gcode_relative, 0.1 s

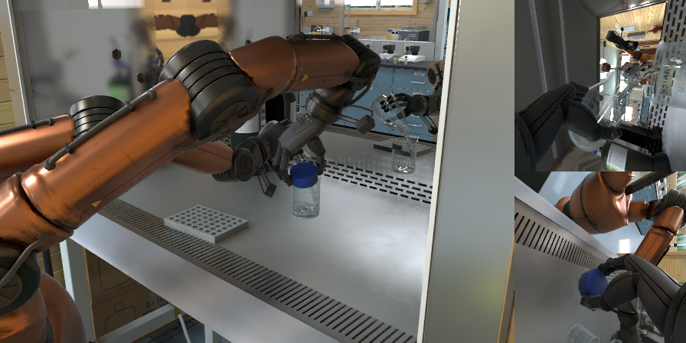R 548 -221 186, 35 15 -93, -79 57 -21, 44, tips 13 9 105, 20 65 106, 6 65 105, -8 36 47. L 749 6 159, 76 51 -41, -61 34 -71, 57, tips 14 -4 104, 17 -74 105, 4 -74 106, -11 -75 102. Camera -122 -777 475, 67 67 -31, 70 -71 -1

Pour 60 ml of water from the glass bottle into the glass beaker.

T1 G91 G1 X0.0 Y0.0 Z0.0 A0.0 B0.0 C0.0 S28.9
T2 G91 G1 X0.4 Y-3.2 Z2.6 A3.0 B0.4 C0.0 S42.4
